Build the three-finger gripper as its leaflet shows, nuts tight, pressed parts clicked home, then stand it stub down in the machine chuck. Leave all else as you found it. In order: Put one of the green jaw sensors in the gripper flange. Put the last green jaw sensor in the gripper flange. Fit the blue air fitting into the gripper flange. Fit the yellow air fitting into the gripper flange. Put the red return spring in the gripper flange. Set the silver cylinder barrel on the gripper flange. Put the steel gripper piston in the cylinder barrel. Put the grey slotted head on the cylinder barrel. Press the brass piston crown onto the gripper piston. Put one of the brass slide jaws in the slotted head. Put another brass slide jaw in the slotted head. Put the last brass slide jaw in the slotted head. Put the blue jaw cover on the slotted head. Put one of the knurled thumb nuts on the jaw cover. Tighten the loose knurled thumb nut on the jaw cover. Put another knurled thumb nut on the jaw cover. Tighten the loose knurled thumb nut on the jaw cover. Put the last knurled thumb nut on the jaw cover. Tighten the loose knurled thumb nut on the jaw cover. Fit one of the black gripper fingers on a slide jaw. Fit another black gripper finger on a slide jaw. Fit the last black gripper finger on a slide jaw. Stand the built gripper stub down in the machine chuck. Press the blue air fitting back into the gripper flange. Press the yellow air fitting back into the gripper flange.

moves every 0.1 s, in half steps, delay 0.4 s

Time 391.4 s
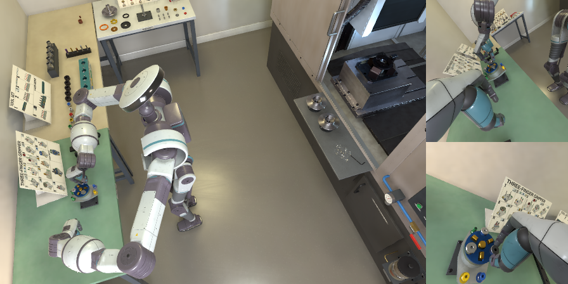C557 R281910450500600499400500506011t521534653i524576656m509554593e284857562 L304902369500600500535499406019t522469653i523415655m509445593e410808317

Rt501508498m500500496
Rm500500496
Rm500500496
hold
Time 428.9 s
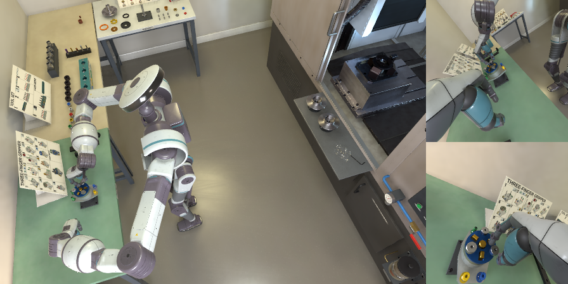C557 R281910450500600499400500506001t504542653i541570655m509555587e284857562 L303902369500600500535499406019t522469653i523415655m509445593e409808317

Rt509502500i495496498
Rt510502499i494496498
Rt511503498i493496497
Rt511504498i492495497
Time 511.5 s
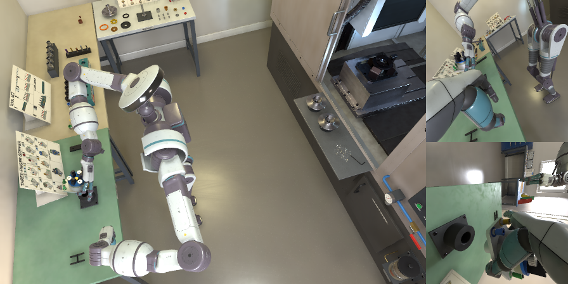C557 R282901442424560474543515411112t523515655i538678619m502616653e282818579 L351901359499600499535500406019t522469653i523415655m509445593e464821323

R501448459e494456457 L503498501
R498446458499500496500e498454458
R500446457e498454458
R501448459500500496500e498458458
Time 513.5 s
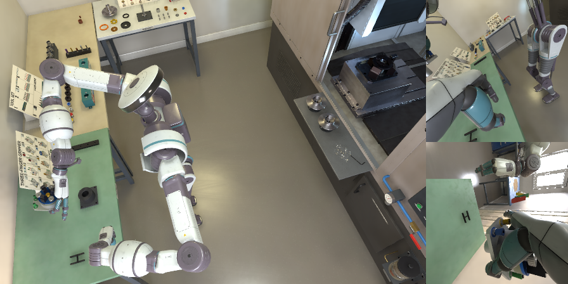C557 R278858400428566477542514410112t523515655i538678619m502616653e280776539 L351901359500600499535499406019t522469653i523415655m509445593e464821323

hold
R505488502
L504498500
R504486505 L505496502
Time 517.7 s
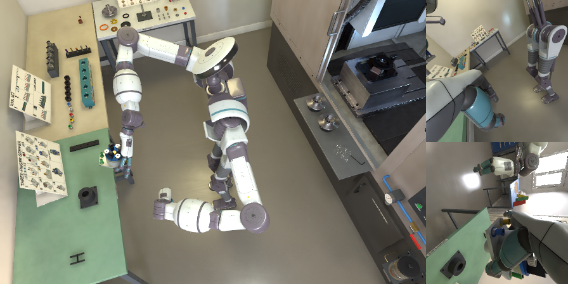C557 R349857459426566485531514406112t523515656i538678619m502616653e369775597 L418901411500600499523500403019t522469653i523415655m509445593e526821361

B500500448
B500500444
B500500441
B500500439
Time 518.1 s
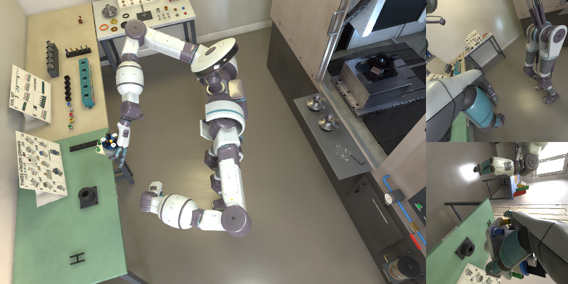C557 R342857478425566494519514403112t523515656i538678619m502616653e378775612 L404901421500600499511500401019t522469653i523415655m509445593e505821358

B500500436
B500500433
B500500430
B500500428
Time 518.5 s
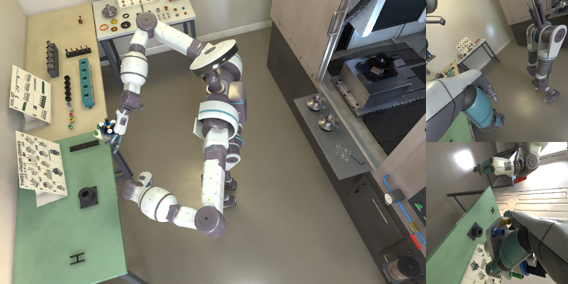C557 R335857502425566507503514401112t523515656i538678619m502616653e393775629 L387901436500600500495500400019t522469653i523415655m509445593e477821358

B500500426
B500500424
B500500422
B500500420
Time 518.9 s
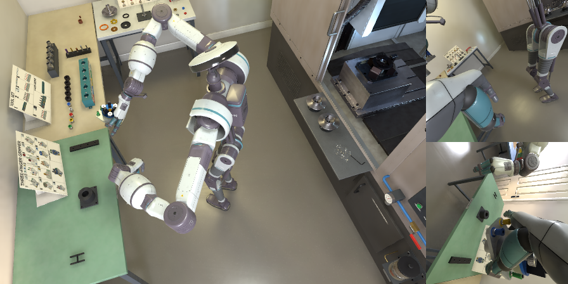C557 R333857533428566521484514402112t523515656i538678619m502616653e414775646 L371901458500600500475500403019t522469653i523415655m509445593e443821364

B500500418
B500500416
B500500415
B500500414
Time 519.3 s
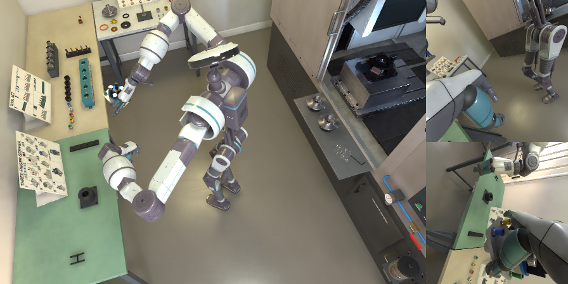C557 R337857568434566537463514408112t523515656i538678619m502616653e441775660 L358901487500600500454500411019t522469653i523415655m509445593e408821379

B500500413
B500500411
B500500411
B500500410
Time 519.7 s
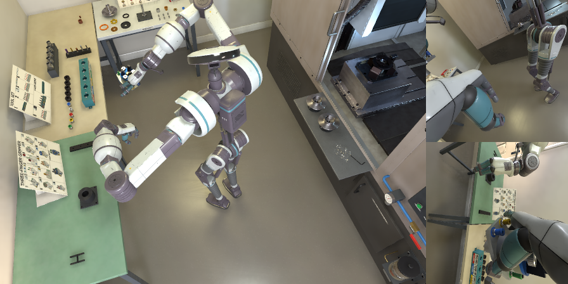C557 R349857600444566550444514418112t523515656i538678619m502616653e475775668 L351901516500600500436500423019t522469653i523415655m509445593e373821404

B500500410
B500500409
B500500409
B500500409
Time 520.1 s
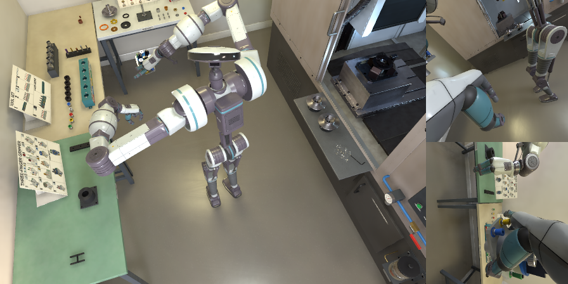C557 R375857638460566564423514438112t523515656i538678619m502616653e511775668 L353901557500600500417500444019t522469653i523415655m509445593e344821438

B500500410
B500500410
B500500411
B500500411
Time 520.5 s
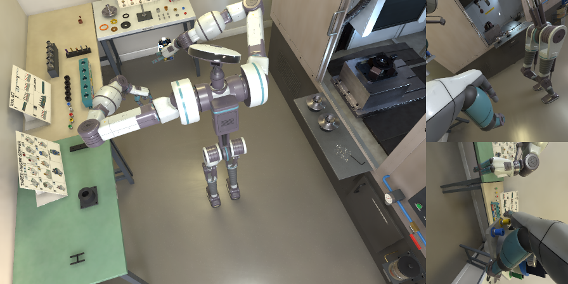C557 R408857665479566572409514461112t523515656i538678619m502616653e547775657 L365901592500600500405500468019t522469653i523415655m509445593e325821480

B500500412
B500500413
B500500414
B500500416
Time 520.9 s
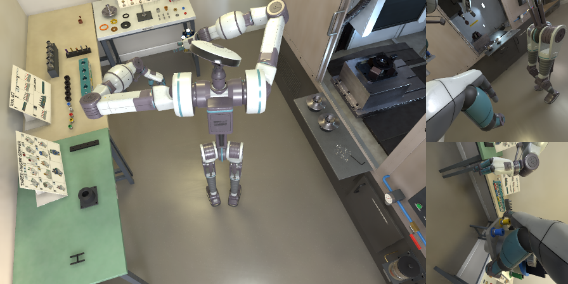C557 R446857682499566575402514486112t523515656i538678619m502616653e578775638 L386901623500600500400500495019t522469653i523415655m509445593e318821526

B500500417
B500500419
B500500420
B500500423
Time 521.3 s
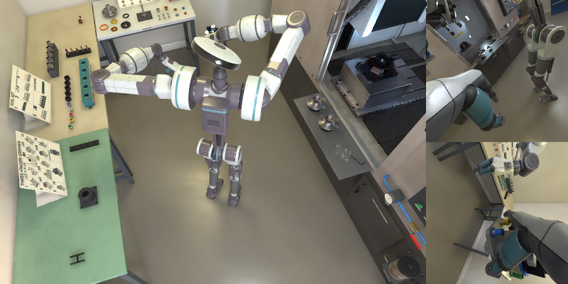C557 R486857688518566573402514511112t523515656i538678619m502616653e603775612 L413901647500600500402500520019t522469653i523415655m509445593e323821570

B500500425
B500500427
B500500429
B500500431
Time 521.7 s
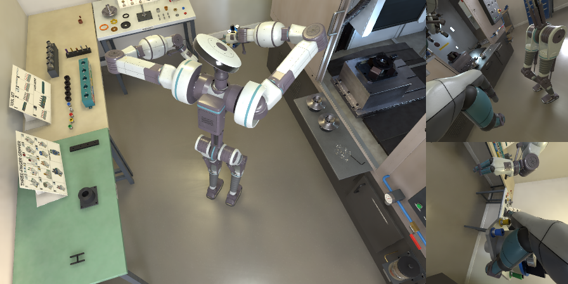C557 R524857685535566567407514535112t523515656i538678619m502616653e619775583 L443901662500600500410500543019t522469653i523415655m509445593e337821609

B500500434
B500500437
B500500440
B500500443
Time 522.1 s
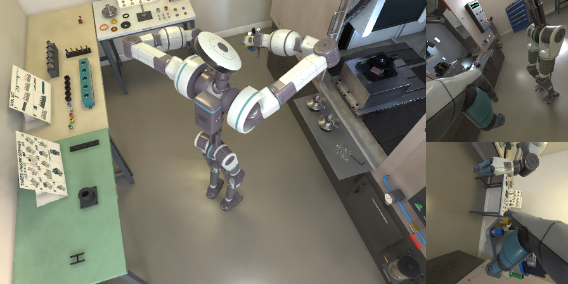C557 R557857674548566558417514554112t523515656i538678619m502616653e628775554 L473901669500600500421499562019t522469653i523415655m509445593e358821640

B500500446
B500500449
B500500452
B500500455
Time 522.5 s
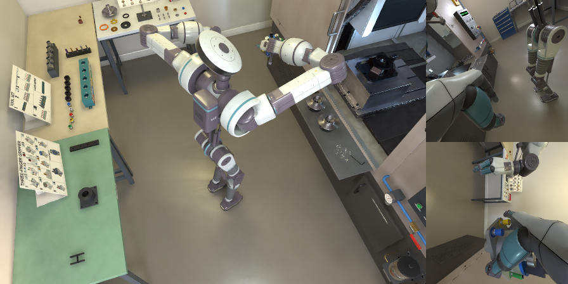C557 R582857659558566548428514569112t523514656i538678619m502616653e630775528 L499901670500600501434499575019t522469653i523415655m509445593e381821663

B500500459
B500500463
B500500466
B500500470
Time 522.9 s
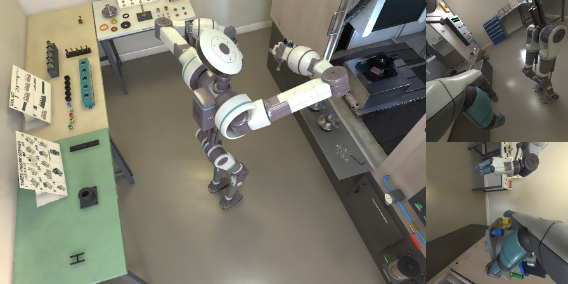C557 R601857643565566538440514579112t523514656i538678619m502616653e628775507 L520901667500600501446499584019t522469653i523415655m509445593e402821679

B500500473
B500500477
B500500481
B500500485
